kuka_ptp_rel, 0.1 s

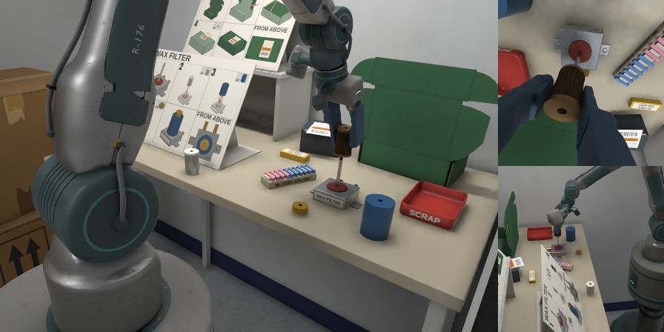R joints 10 13 112 -1 34 3, 572 -94 151, 35 -7 -93, 20 98 0, 36. Torso joints 117. Camera -201 -416 432, 74 54 -41, 60 -80 3

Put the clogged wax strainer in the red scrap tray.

PTP_REL {A1 1.30, A2 1.57, A3 -2.34, A4 -0.57, A5 1.10, A6 0.26}
GRIP(31.6)
